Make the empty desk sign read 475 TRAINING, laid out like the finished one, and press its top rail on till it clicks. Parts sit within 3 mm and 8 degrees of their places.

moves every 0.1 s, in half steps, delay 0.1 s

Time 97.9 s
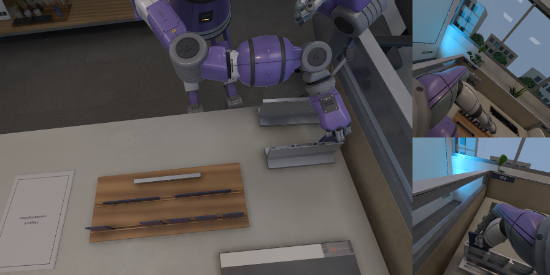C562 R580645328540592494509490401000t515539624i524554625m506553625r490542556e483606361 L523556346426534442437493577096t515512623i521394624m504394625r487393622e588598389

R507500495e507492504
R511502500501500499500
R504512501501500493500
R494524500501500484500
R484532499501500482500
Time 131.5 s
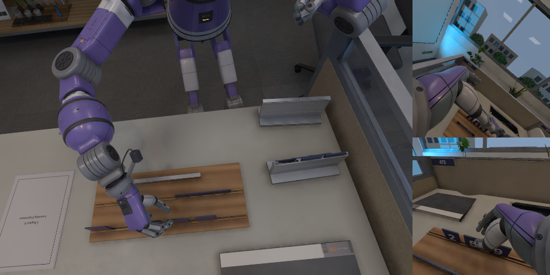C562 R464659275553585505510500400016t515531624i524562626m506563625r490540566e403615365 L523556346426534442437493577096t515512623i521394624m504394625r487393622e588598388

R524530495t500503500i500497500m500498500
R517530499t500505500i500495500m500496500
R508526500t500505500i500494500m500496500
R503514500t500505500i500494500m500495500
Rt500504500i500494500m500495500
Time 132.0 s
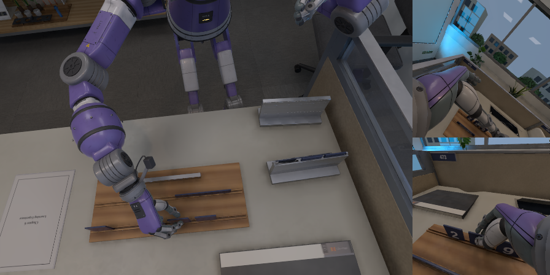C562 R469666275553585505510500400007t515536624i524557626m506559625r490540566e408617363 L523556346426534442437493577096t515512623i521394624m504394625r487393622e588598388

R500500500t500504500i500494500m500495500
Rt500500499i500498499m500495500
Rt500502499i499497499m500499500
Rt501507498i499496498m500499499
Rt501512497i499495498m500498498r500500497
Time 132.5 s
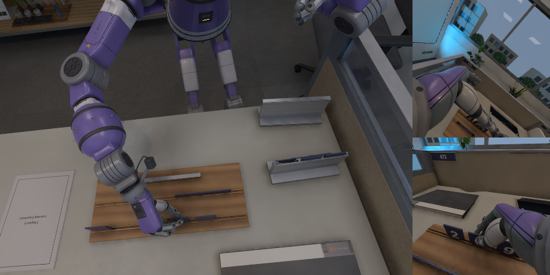C562 R469666275552585505509500400002t515537624i524553626m506554625r490540566e408618363 L523556346426534442437493577096t515512623i521394624m504394625r487393622e588598388

hold
R500496500t501509497i498494498r500500497
R500474500r500500497
R500448500m499497498
R500420500r500500497
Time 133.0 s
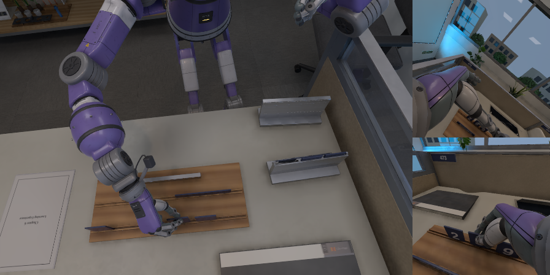C562 R469663275552585505509500400000t515539624i524553626m507554625r490540561e407617363 L523556346426534442437493577096t515512623i521394624m504394625r487393622e588598388

R506408503
R526408513r500501497e493458493
R552426526501498499500e498464493
R577452538501498496500
R590480544501498496500r500501499
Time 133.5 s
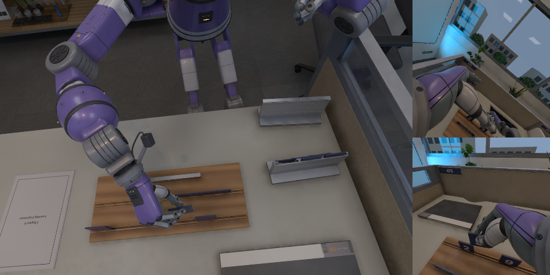C562 R476642278553585505510500400000t515539624i524553626m506555625r490541557e405608362 L523556346426534442437493577096t515512623i521394624m504394625r487393622e588598388

R600490548501498493500
R600494548
R597496548501498496500r500501499e532502486
R598494550500498494500e537502483
R597494548501498493500e540504483
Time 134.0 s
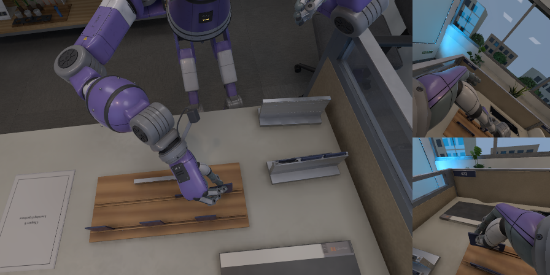C562 R501639291557582506511500401000t515539624i524553626m506555625r490543556e411608359 L523556346426534442437493577096t515512623i521394624m504394625r487393622e588598388

R597496548
R597494548501498496500
R597494548500498494500
R598494550500498494500
R593494547500498494500e566506487
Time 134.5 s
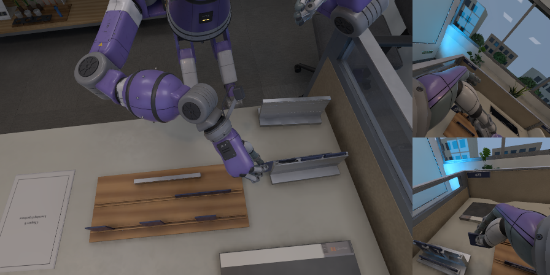C562 R527638303561579508512500401000t515539624i524553626m506555625r490543556e424611355 L523556346426534442437493577096t515512623i521394624m504394625r487393622e588598388

R591500546e566504490
R582506540501500496500e562508494
R556522527
R528534514500500497500
R506528505
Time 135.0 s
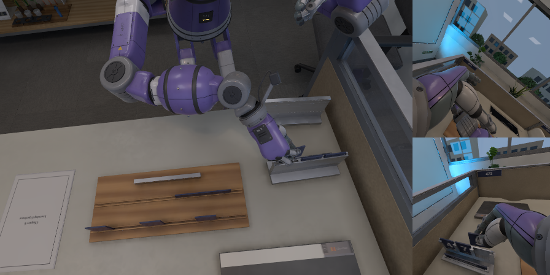C562 R546640313563577509513501401000t515539624i524553626m506555625r490543556e440613353 L523556346426534442437493577096t515512623i521394624m504394625r487393622e588598388

hold
R500500500
hold
hold
hold
R499508499504508498500
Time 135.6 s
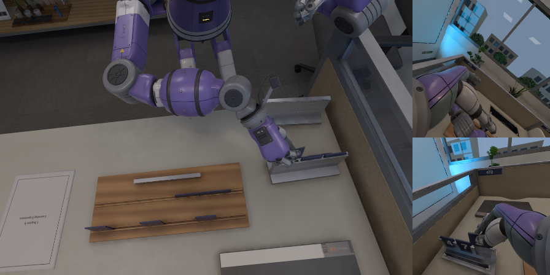C562 R547642313564577509513500401000t515539624i524553626m506555625r490543556e440615353 L523556346426534442437493577096t515512623i521394624m504394625r487393622e588598389

R500514497508514497500
R501516499
R501512499501504499500
R498508496500502500500
R497504494
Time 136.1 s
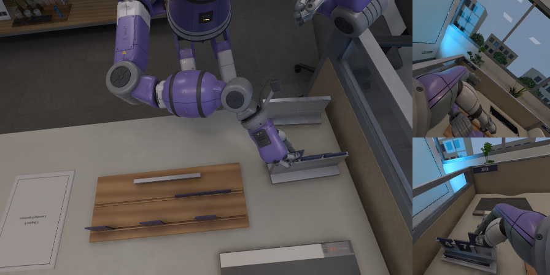C562 R547645313565575507507504400000t515539624i524553626m506555625r490543556e441618354 L523556346426534442437493577096t515512623i521394624m504394625r487393622e588598389

R493500493
R488502495499500501500
R496510499499500507500
R506520503498500514500
R514528505498500520500
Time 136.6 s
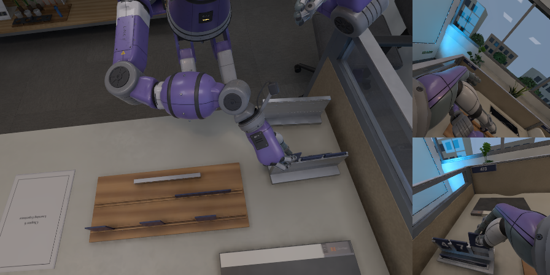C562 R545647312564577507506503400000t515539624i524553626m506555625r490543556e441618354 L523556346426534442437493577096t515512623i521394624m504394625r487393622e588598389

R513534504498500520500e532490497
R509536502498500511500e523498499
R503532503499500504500
R500520503
hold
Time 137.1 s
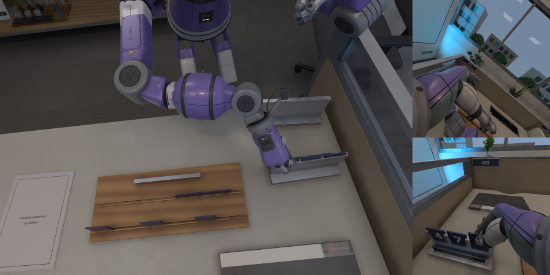C562 R547655313554584505506503400000t515539624i524553626m506555625r490543556e446618354 L523556346426534442437493577096t515512623i521394624m504394625r487393622e588598389

hold
R499502499t501504499i499497499m500498500
Rt501500500i500500501m500499500
R497500500t500499500i500501500m500501500
R497498500t500499500i500502500m500502500
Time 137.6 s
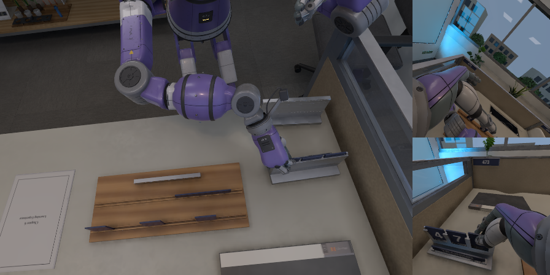C562 R547655313554584505506502400002t515537625i524553626m506554625r490543556e446618354 L523556346426534442437493577096t515512623i521394624m504394625r487393622e588598389

Rt500498500m500503500
Rt500498500i500503500m500504500
Rt500495499i500509499m500507500r500499504
Rt500496500m500505501r500497506
Ri500505500r500497507
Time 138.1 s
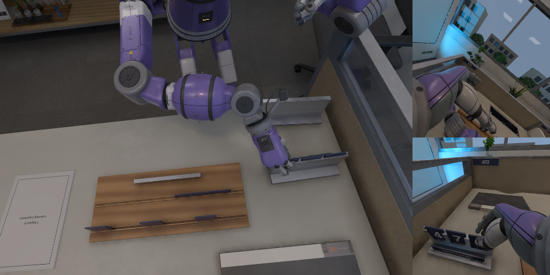C562 R547655313554584505506503400012t515533624i524560625m506561624r490542558e446618354 L523556346426534442437493577096t515512623i521394624m504394625r487393622e588598389

R500494500r500499505
R500476500r500500504
R493456499t500498500i500501500m500502500
R466456499499500501500t500494500i500506500m500506500
R436468499499500504500r500500501
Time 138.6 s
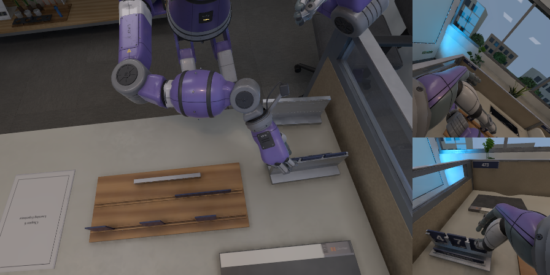C562 R546649312554584505506502400018t515530625i524563626m506564625r490540565e446616353 L523556346426534442437493577096t515512623i521394624m504394625r487393622e588598389

R411488497499498504500e419486502
R401506496500498506500e410490510
R395516496500498506500e405494518
R394516498500498506500
R392514496
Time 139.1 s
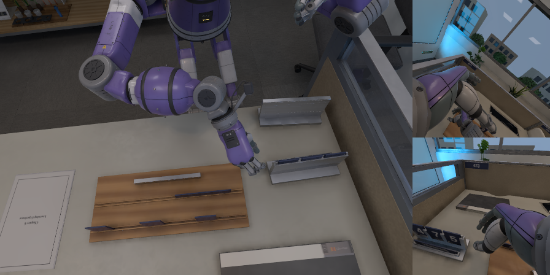C562 R522649312550586505507501400028t514525625i524569626m506568625r490540566e426613355 L523556346426534442437493577096t515512623i521394624m504394625r487393622e588598389

R395514496499498504500
R395516496500498506500
R394514498500498506500e417482543
R397512497500498506500
R395514496
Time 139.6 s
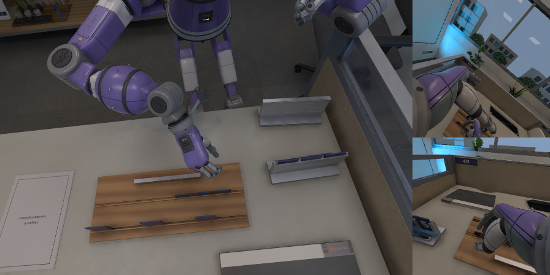C562 R494652311547588505508501400028t514525625i524569626m506568625r490540566e403611365 L523556346426534442437493577096t515512623i521394624m504394625r487393622e588598389

R397516497499498504500
R392516496499500507500
R396512495
R398516496499498504500
R408528494499498504500e461484546
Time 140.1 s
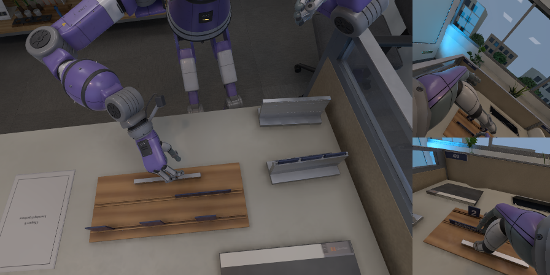C562 R466656310543590504509500400028t515525625i524569626m506568625r490540566e386608378 L523556346426534442437493577096t515512623i521394624m504394625r487393622e588598389

R428540493e478488526
R459546492500500503500e492502512
R484544494e503512500
R498530496
hold
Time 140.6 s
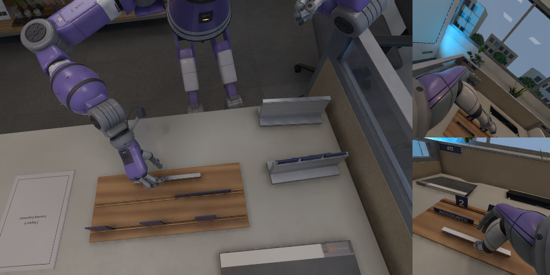C562 R453666308541591504510500400028t515525625i524569626m506568625r490540566e381606385 L523556346426534442437493577096t515512623i521394624m504394625r487393622e588598389

hold
hold
hold
R506514497
R513528495
R514536497
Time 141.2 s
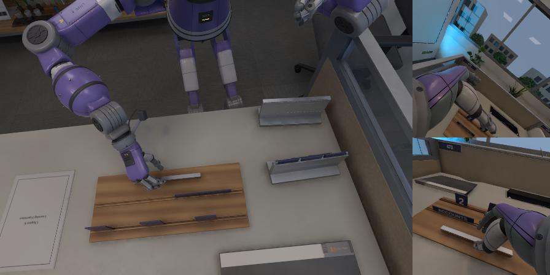C562 R454669308540591504509500400028t515525625i524569626m506568625r490540566e381607384 L523556346426534442437493577096t515512623i521394624m504394625r487393622e588598389

R513534498t500504500i500496500m500497500
R508532500t500507500i500493500m500495500
R506524500i500493500m500495500
R503514500t500505500i500493500m500495500
Rt500505500i500493500m500495500
